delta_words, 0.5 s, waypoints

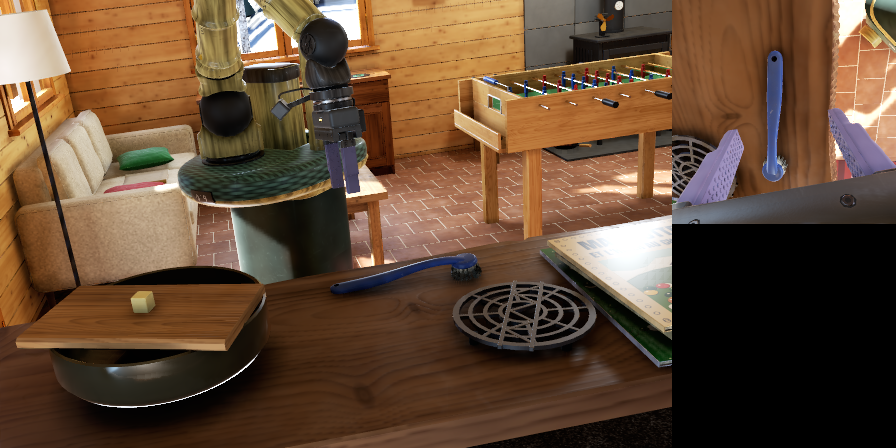R -22 339 1133, 4 99 -15, -30 15 94, 75. Camera 513, -4 34 94, 99 11 0

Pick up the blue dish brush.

R right 16 down 105 near 39 tipaway 13 cw 13 tipright 23 close 27
